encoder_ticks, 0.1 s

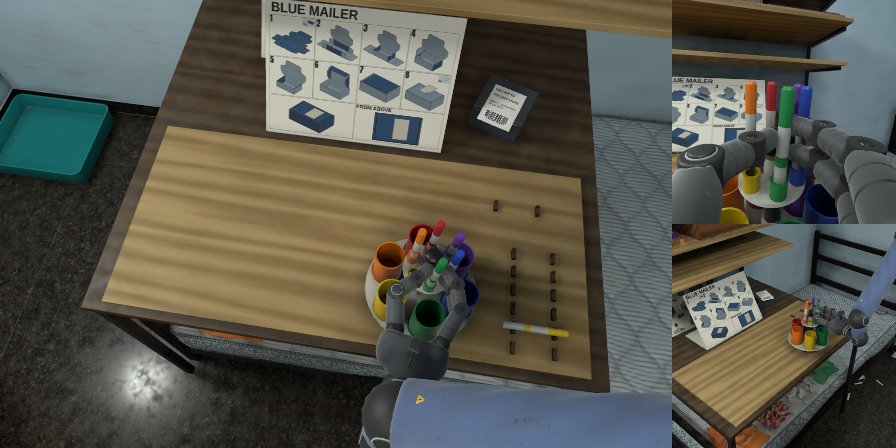R joints 97 27 -139 120 -47 -106 -88, 816 -183 997, 100 -10 1, -10 -100 -2, 9, tips 0 -17 176, 15 15 178, -15 15 178. Torso joints 742. Base. Camera 491 -112 1797, 43 13 -90, 26 -97 -1
3153,2351,468,3411,1514,842,1046,9,0,-17,176,15,15,178,-15,15,178,742,0,0,2048

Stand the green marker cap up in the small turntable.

3188,2324,412,3409,1445,863,1166,0,0,-9,173,15,8,176,-15,9,175,740,0,0,2048
